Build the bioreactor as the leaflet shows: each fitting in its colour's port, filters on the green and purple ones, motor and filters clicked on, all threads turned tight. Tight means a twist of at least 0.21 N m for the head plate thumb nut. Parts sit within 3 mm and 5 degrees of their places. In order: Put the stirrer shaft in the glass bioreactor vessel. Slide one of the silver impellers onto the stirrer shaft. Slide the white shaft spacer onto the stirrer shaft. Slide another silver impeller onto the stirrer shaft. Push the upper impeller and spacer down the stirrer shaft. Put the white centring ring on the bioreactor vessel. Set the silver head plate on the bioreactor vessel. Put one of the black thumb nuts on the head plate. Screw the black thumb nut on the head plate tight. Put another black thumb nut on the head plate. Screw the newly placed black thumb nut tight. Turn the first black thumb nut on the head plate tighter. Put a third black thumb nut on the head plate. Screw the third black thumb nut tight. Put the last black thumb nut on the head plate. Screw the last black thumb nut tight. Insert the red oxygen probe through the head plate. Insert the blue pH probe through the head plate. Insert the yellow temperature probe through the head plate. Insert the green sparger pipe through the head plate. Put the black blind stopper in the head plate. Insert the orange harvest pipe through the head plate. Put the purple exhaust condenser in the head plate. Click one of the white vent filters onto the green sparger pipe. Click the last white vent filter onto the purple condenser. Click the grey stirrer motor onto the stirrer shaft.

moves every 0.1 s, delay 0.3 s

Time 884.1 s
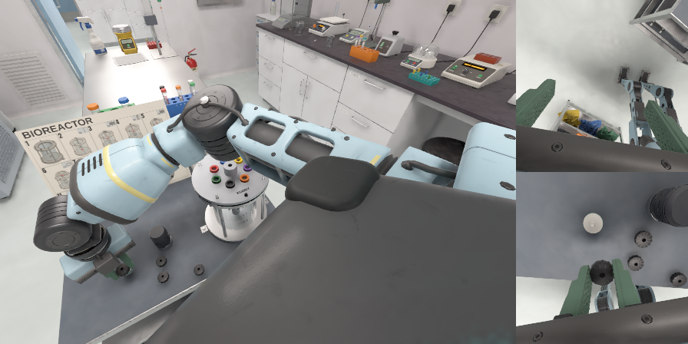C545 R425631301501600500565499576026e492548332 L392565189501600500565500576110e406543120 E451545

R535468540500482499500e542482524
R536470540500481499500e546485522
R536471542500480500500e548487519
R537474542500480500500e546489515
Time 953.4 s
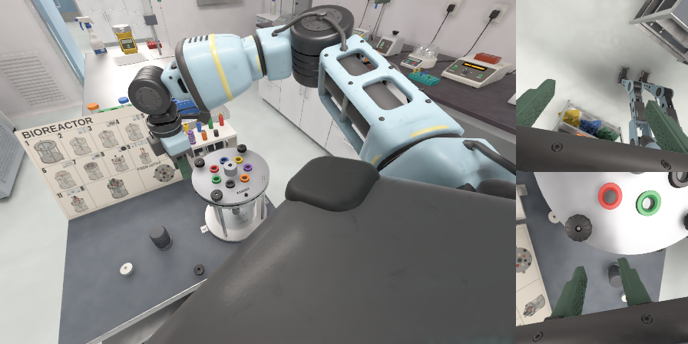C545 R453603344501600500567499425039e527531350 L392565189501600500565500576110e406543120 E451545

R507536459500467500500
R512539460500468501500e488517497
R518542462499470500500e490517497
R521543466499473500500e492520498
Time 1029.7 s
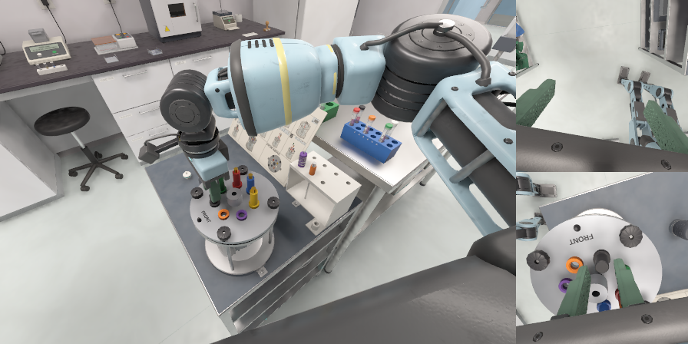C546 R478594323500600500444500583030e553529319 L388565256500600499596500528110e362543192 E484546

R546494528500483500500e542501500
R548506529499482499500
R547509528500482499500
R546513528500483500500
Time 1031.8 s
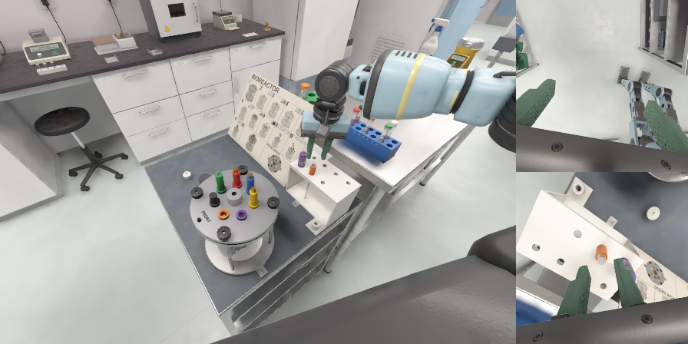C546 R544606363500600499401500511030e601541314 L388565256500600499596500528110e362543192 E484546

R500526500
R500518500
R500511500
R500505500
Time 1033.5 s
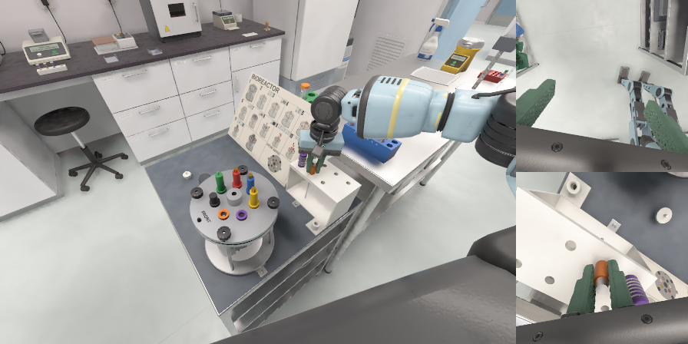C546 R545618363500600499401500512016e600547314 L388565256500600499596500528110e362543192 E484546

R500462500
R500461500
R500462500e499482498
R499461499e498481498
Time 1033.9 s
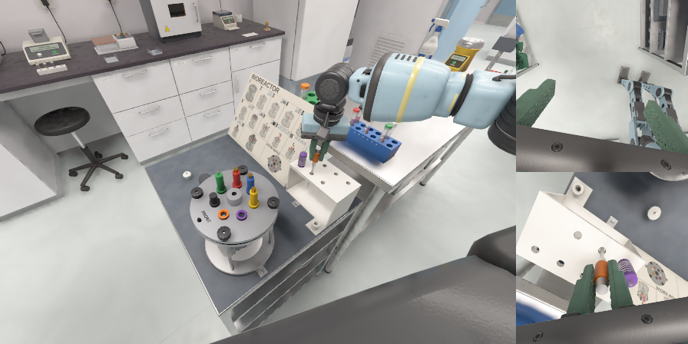C546 R545605363500600499401500512016e602542313 L388565256500600499596500528110e362543192 E484546

R495459496e497482498
R483460487e492482500
R470459477e487479501
R463462471e483479502
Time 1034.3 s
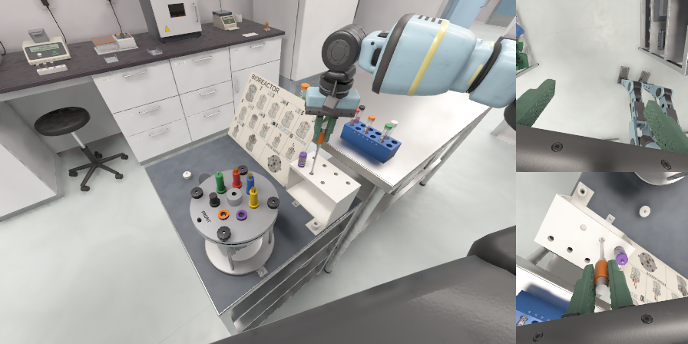C546 R544588363500600499401500512016e602534312 L388565256500600499596500528110e362543192 E484546

R460466469e480479502
R458469467
R458470466
R457475466
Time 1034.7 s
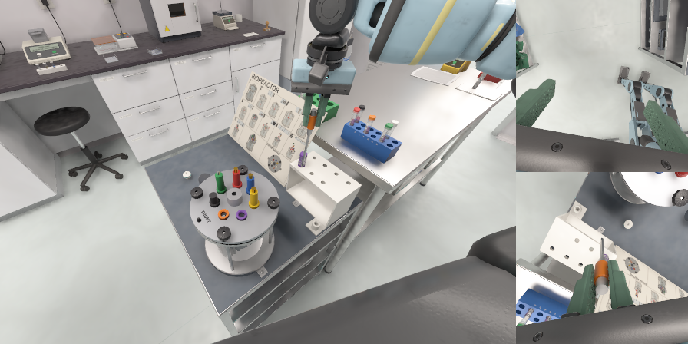C546 R531570352500600499401500512016e597525312 L388565256500600499596500528110e362543192 E484546

R456477465e469481500
R454481464e467480498
R454485464e463483498
R453494463e460487498
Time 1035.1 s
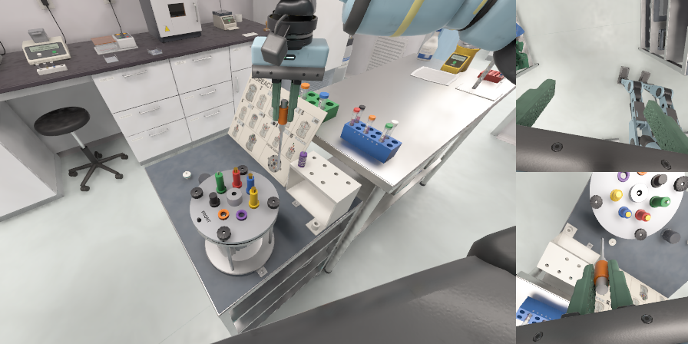C546 R512558337500600499401501512016e585517313 L388565256500600499596500528110e362543192 E484546

R455506465e464495499
R466519473e473502501
R478529483
R490526492
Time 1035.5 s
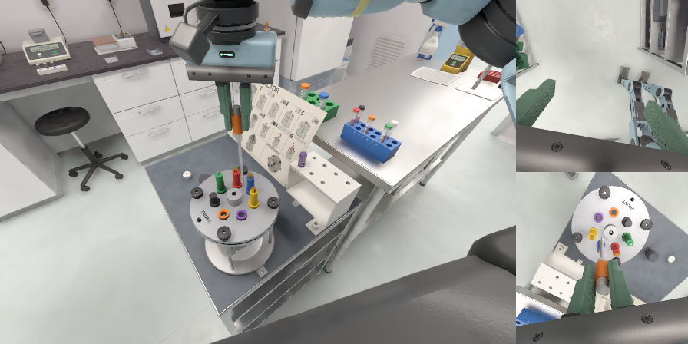C546 R492554322501600500401501512016e569510313 L388565256500600499596500528110e362543192 E484546

R497518497
R500508500
hold
R500500500
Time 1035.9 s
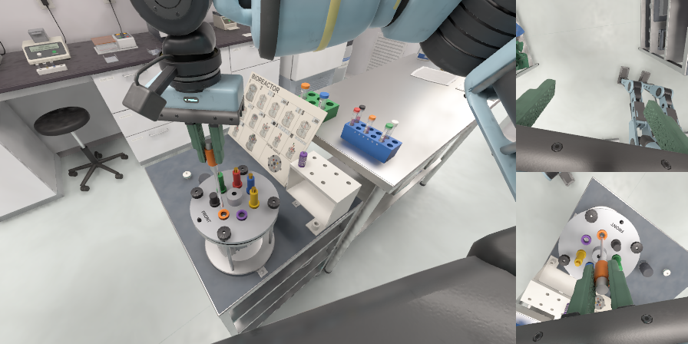C546 R484564315501600499401501512016e560512313 L388565256500600499596500528110e362543191 E484546

hold
R500501500
R500504500
R500507499
R500509499
R500511500
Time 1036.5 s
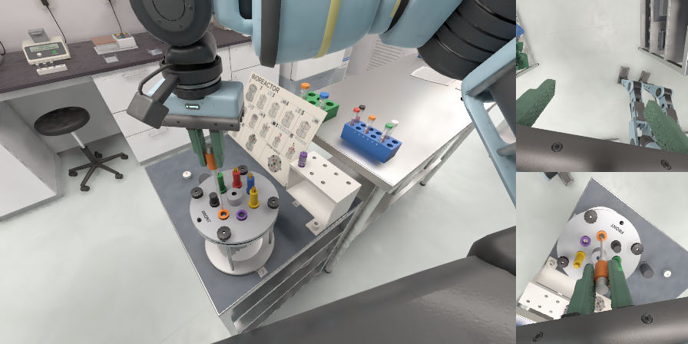C546 R484565315501600499401501512016e560513314 L388565256500600499596500528110e362543192 E484546

R500514500
R500517500e500505502
R500525500e500508503
R500534500e500513505
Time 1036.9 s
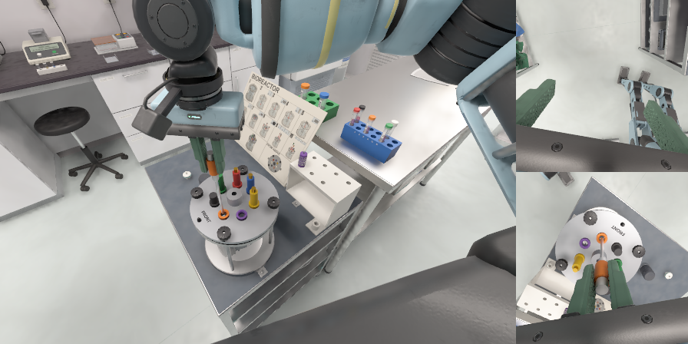C546 R484569314501600499401501512016e560515315 L388565256500600499596500528110e362543192 E484546

R500539500
R500538500
R500537500
R500536499e497516504
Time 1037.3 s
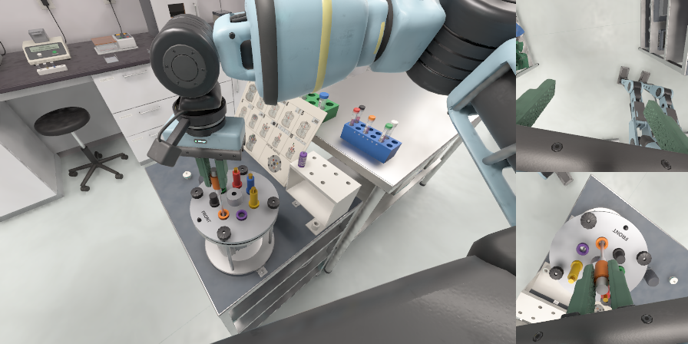C546 R484580315501600499401501512016e560520317 L388565256500600499596500528110e362543192 E484546

R500526500
R500516500
R500509500
R500503500
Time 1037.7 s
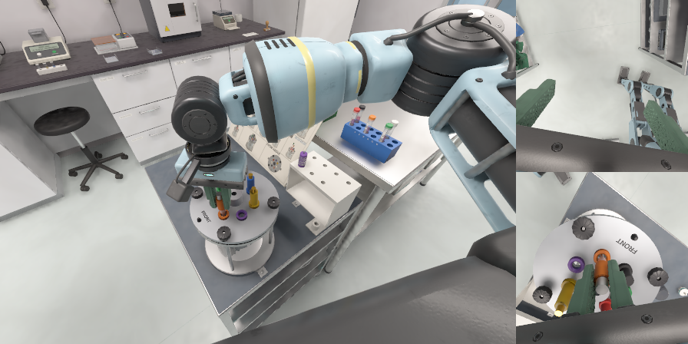C546 R484597314501600499401501512016e558528319 L388565256500600499596500528110e362543192 E484546

hold
hold
R500501500500500500514
hold
hold
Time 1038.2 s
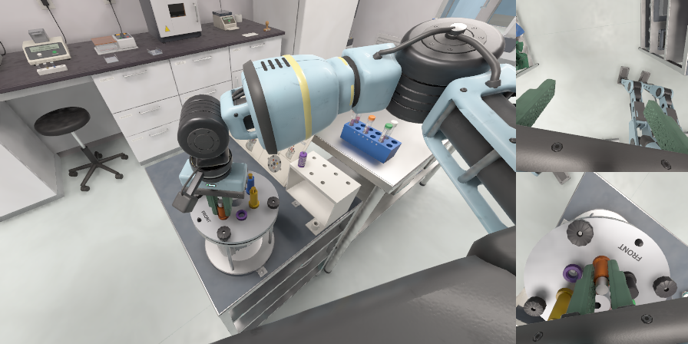C546 R484602315501600500401501512016e558530320 L388565256500600499596500528110e362543192 E484546

hold
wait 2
R500493500
R500485501
R500477501
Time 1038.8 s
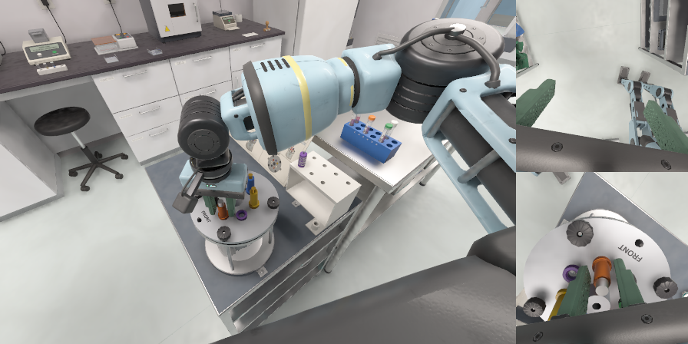C546 R484602315501600500401501512030e558530320 L388565256500600499596500528110e362543192 E484546

R502472502
R511468511500503500500e513483496
R521469522500506500505e524484496
R531481533500508500500e529493498
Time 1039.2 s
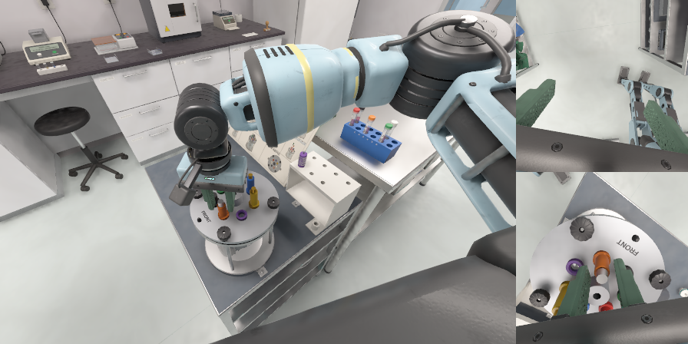C546 R484596315501600500401501512030e559528319 L388565256500600499596500528110e362543192 E484546

R537495539499510500500e533504500
R539505542499511500500e533509500
R539508543500511500500e529509499
R538512541500510499500e525508498
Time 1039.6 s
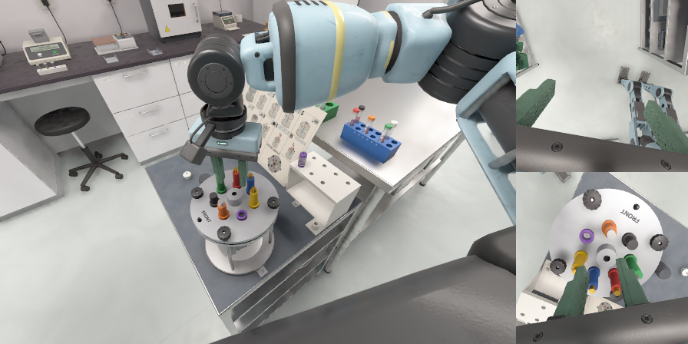C546 R492584324500600500402500520035e568522318 L388565256500600499596500528110e362543192 E484546

R538513540501510500500
R538515541501511500500
R537517540500510500500
R537519540500510500500
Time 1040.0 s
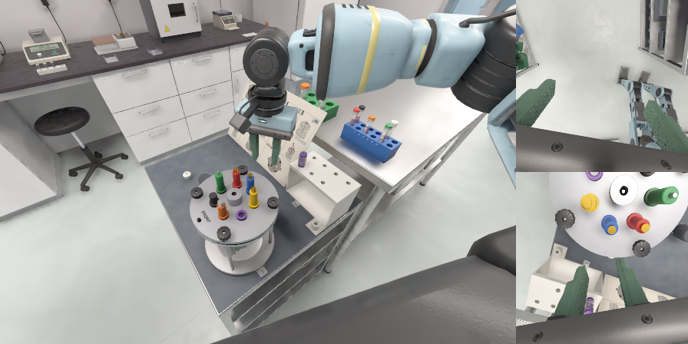C546 R511588344500600498407501537035e584527317 L388565256500600499596500528110e362543192 E484546

R536519539500510499500e507511500
R532519534501509499500e504508500
R526517528501507500500
R518514518500505500500
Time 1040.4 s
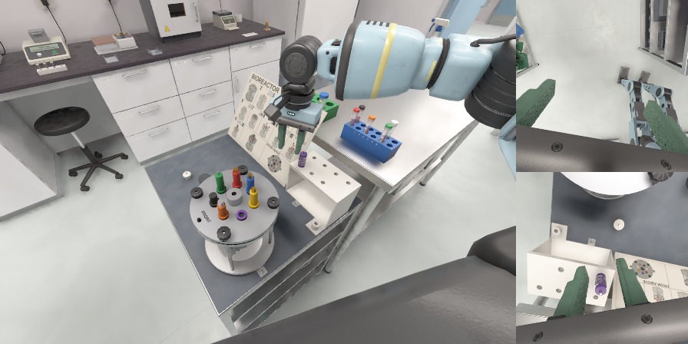C546 R525594359499600498413500550035e589533317 L388565256500600499596500528110e362543191 E484546

R509510510500503500500
R503505504
R500502501
hold
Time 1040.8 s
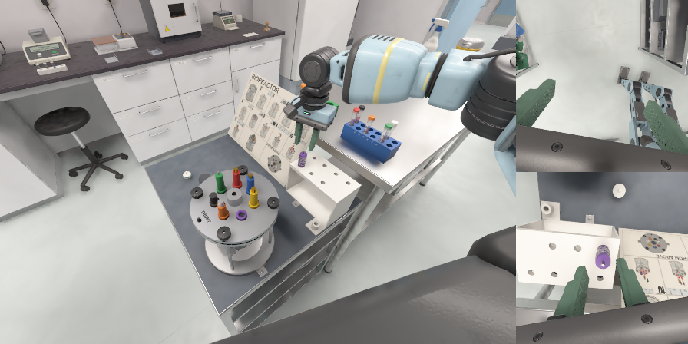C546 R537602372500600498419501559035e590537317 L388565256500600499596500528110e362543192 E484546

hold
R499505500501500500500
R499511499
R500518499
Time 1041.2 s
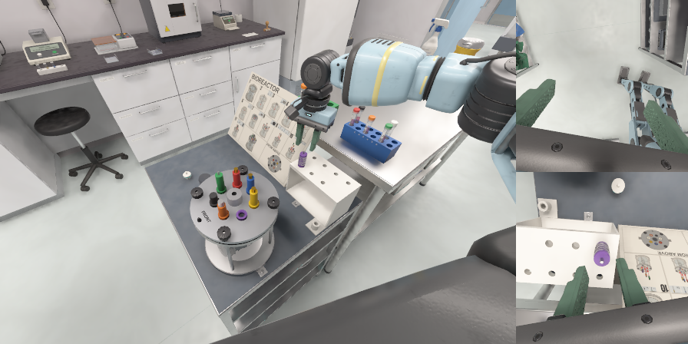C546 R538603373500600499420501560035e589538318 L388565256500600499596500528110e362543192 E484546

R500523500
R499527500
R499526500e496510502
R500520500
